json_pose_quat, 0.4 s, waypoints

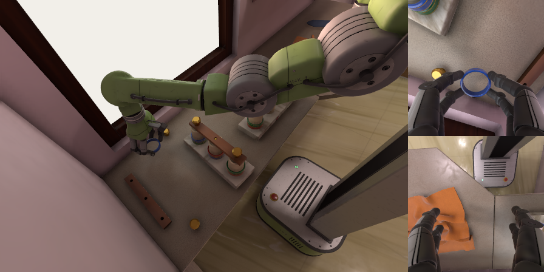R 233 -201 138, 0 0 -100, 0 100 0, 126, tips 18 -74 147, 18 74 147, -18 74 147, -18 -74 147. L 532 495 55, 1 1 -100, -41 91 0, 42, tips 19 28 146, 18 -30 146, -18 -29 146, -18 28 146. Base. Camera 111 602 603, 45 -37 -81, -72 -69 -9
{"right": {"position": [0.233, -0.201, 0.138], "rotation": [0.001, 0.000, -1.000, 0.001], "gripper": 0.126, "thumb": [0.018, -0.074, 0.147], "index": [0.018, 0.074, 0.147], "middle": [-0.018, 0.074, 0.147], "ring": [-0.018, -0.074, 0.147]}, "left": {"position": [0.532, 0.495, 0.055], "rotation": [0.006, -0.209, 0.978, 0.002], "gripper": 0.042, "thumb": [0.019, 0.028, 0.146], "index": [0.018, -0.030, 0.146], "middle": [-0.018, -0.029, 0.146], "ring": [-0.018, 0.028, 0.146]}, "base": [0.000, 0.000, 0.000]}

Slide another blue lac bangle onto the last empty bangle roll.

{"right": {"position": [0.233, -0.202, 0.138], "rotation": [0.000, 0.000, -1.000, 0.000]}, "left": {"position": [0.487, 0.383, 0.152], "rotation": [0.003, -0.310, 0.951, 0.003], "gripper": 0.027, "thumb": [0.018, 0.017, 0.143], "index": [0.019, -0.014, 0.143], "middle": [-0.018, -0.015, 0.143], "ring": [-0.018, 0.015, 0.143]}}
